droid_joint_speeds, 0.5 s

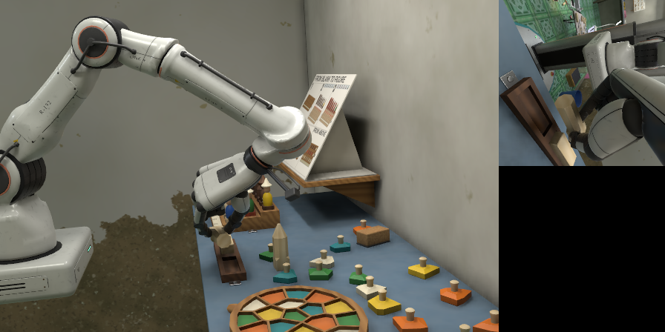R joints 17 37 87 -34 131 93, 496 -44 85, -6 62 -78, -99 -11 -1, 11, tips 22 44 176, 22 89 178, 10 64 89, -14 60 80, -31 60 72. Torso joints 461. Base. Camera 436 -1289 433, 11 98 -17, 99 -12 -8

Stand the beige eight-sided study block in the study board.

[-0.49, -0.55, 0.70, 0.00, -0.60, 0.57, 1.00, 0.000, 0.001, 0.000, 0.000, 0.002, 0.000, 0.000, 0.000, 0.000, 0.000, 0.000, 0.000, 0.000, 0.000, 0.000, 0.000, 0.000, 0.000, 0.000]
